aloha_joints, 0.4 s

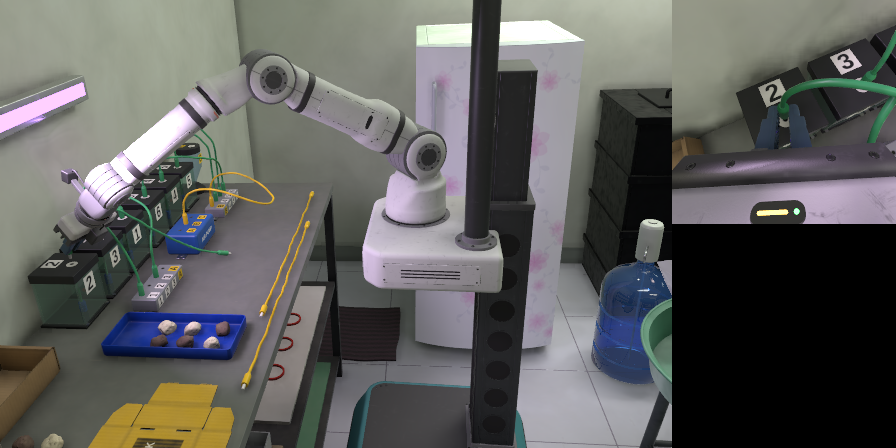R joints -32 53 70 -57 41 90, 779 313 975, 68 -22 -70, -31 -95 0, 11. Torso joints 518. Base. Camera 7 1367 1518, 17 -90 -41, -99 -16 -5
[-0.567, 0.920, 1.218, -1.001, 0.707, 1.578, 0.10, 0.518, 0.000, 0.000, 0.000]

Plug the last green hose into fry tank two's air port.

[-0.572, 0.945, 1.217, -1.041, 0.711, 1.612, 0.00, 0.518, 0.000, 0.000, 0.000]
